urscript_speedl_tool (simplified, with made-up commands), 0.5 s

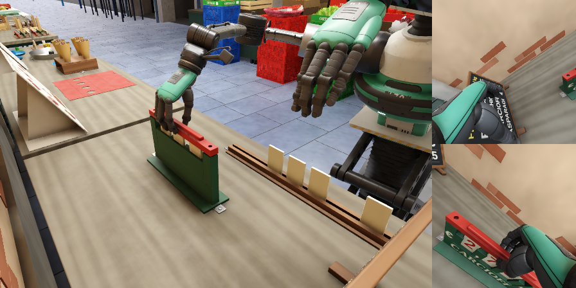R -100 328 655, 1 100 -1, -74 0 -67, 17, tips 15 32 124, 21 64 125, 4 64 125, -12 63 122, -28 61 110. L 162 167 431, 0 100 0, 75 0 67, 96, tips 15 12 123, 21 -106 124, 4 -106 125, -13 -107 122, -28 -104 102. Camera 1292, -1 50 86, 100 3 0

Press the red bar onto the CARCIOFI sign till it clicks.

right: speedl(in_tool([0.001, 0.001, 0.012, 0.00, 0.00, 0.00]), a=5)
right: rq_move(253)
right: set_thumb([0.012, 0.060, -0.040])
right: set_index([-0.001, -0.036, -0.018])
right: set_middle([0.000, -0.020, -0.010])
right: set_ring([0.000, -0.009, -0.003])
right: set_little([0.000, 0.000, 0.000])
left: speedl(in_tool([0.000, 0.000, 0.000, 0.00, 0.00, 0.00]), a=5)
left: rq_move(0)
left: set_thumb([0.000, 0.000, 0.000])
left: set_index([0.000, 0.000, 0.000])
left: set_middle([0.000, 0.000, 0.000])
left: set_ring([0.000, 0.000, 0.000])
left: set_little([0.000, 0.000, 0.000])
